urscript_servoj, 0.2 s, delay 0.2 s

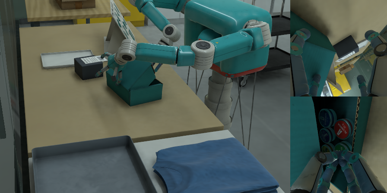R joints 108 23 -95 109 -120 77 160, 457 18 886, 62 3 -79, -58 69 -43, 0, tips 0 -6 123, 5 0 123, 0 6 123, -5 0 123. L joints 83 26 -62 48 -63 62 43, 627 -3 921, 7 -74 -67, 97 20 -12, 118, tips 0 66 123, 70 0 122, 0 -65 124, -66 0 123. Torso joints 358. Base. Camera 1276 1531 1629, -42 -79 -45, -89 46 2
servoj([1.8856, 0.4065, -1.6660, 1.9019, -2.0931, 1.3393, 2.7845]) # right
rq_move(255) # right
set_thumb([0.000, -0.006, 0.123]) # right
set_index([0.005, 0.000, 0.123]) # right
set_middle([0.000, 0.006, 0.123]) # right
set_ring([-0.005, 0.000, 0.123]) # right
servoj([1.4565, 0.4537, -1.0764, 0.8438, -1.1072, 1.0769, 0.7456]) # left
rq_move(17) # left
set_thumb([0.000, 0.066, 0.123]) # left
set_index([0.070, 0.000, 0.122]) # left
set_middle([0.000, -0.065, 0.124]) # left
set_ring([-0.066, 0.000, 0.123]) # left
set_torso([0.358])
set_base([0.000, 0.000, 0.0000])

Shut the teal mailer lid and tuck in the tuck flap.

servoj([1.9005, 0.4340, -1.6089, 1.9202, -1.9738, 1.3457, 2.7343]) # right
set_thumb([0.000, 0.017, 0.106]) # right
set_index([-0.026, 0.000, 0.096]) # right
set_middle([0.000, -0.026, 0.096]) # right
set_ring([0.026, 0.000, 0.095]) # right
servoj([1.4355, 0.4871, -1.0901, 0.9345, -1.1433, 1.0119, 0.7659]) # left
rq_move(8) # left
set_index([0.071, 0.000, 0.122]) # left
set_middle([0.000, -0.070, 0.123]) # left
set_base([0.000, 0.000, -0.0003])
